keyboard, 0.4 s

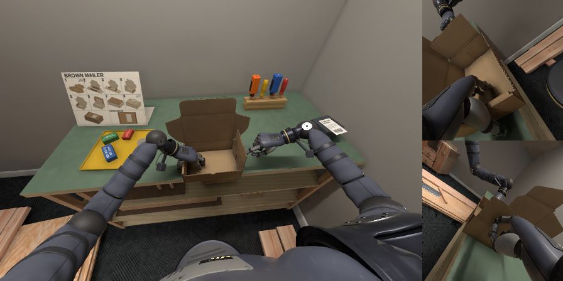R 197 520 371, -40 92 -1, -92 -40 -5, 0, tips 33 78 94, 27 111 121, 5 40 64, -10 38 58, -22 37 54. L -99 577 338, -4 100 0, -99 -4 -14, 89, tips 15 1 125, 20 -98 126, 4 -106 124, -13 -98 122, -28 -99 105. Base. Head -13 49. Camera 1475, 0 75 66, 100 0 0

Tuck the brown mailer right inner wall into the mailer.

R> d2 r23 w3 index 1 0 0 L> x15
